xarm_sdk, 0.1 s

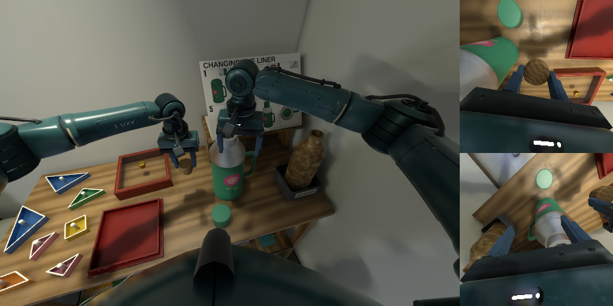R 479 -55 324, 0 0 -100, 17 99 0, 94. L 509 119 241, -1 -1 -100, 0 100 -1, 47. Base. Camera 111 -5 679, 71 -4 -71, -6 -100 0
right.set_servo_cartesian([479.0, -54.8, 324.0, 179.9, 0.0, 170.4])
right.set_gripper_position(727)
left.set_servo_cartesian([509.3, 119.2, 240.8, -179.3, -0.4, 179.9])
left.set_gripper_position(365)
base.move(0.0, 0.0, 0.0)

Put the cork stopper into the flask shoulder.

right.set_servo_cartesian([456.2, -43.5, 272.6, 179.9, -0.5, 179.6])
left.set_servo_cartesian([535.2, 105.3, 287.1, -179.3, -0.4, 179.9])
left.set_gripper_position(268)
base.move(-0.1, -0.1, 0.0)
